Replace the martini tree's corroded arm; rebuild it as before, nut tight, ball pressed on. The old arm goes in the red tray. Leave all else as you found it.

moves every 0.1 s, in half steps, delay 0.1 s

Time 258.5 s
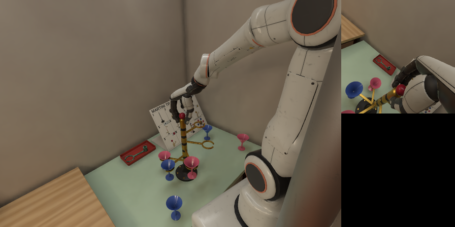C528 R504607432500600498428501569023t521546676i534589678m509591677r486560580l469559572e561502324

R502498499502534499500
R502498499502532499500
R502498499502532499500
R502498499502532499500
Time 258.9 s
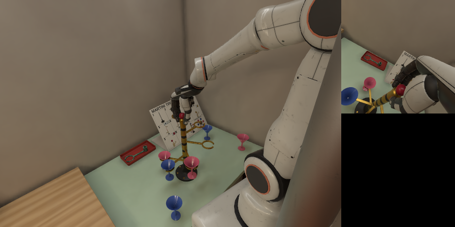C528 R504607432500600499448501586023t521546676i534589678m509591678r486561579l469559572e564503320

R502498499500534500500
R502498499500534500500
R502498499500534500500
R502498499501534497500
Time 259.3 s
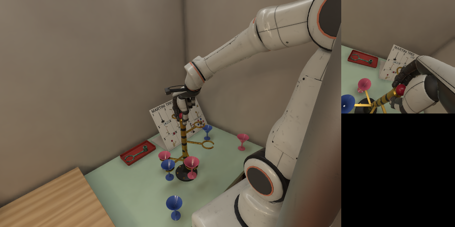C528 R504607432499600499471500596023t522546676i534590678m509591678r486561579l469559572e566503319

R503498501501534497500
R502500499499542498500
R502500499499556498500
R503498501500566500500
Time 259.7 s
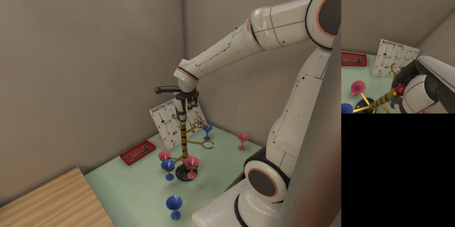C528 R504607432500600500500500600023t522546676i534590678m509591678r486561579l469559572e566503322

R503498501500576500500
R503500501499590498500
R501500502498598496500t499514495i499492497
R503500501498602496500
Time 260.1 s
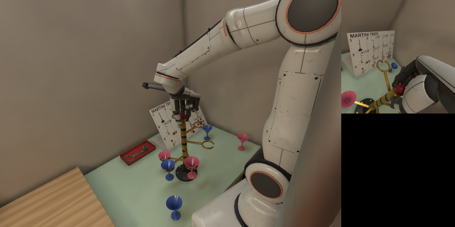C528 R504607432499600501555500584023t523545676i534590678m508590678r486561579l469559572e557502333

R503500501497600499500
R504500500497602499500
R504498500497602499500
R504500498496602502500
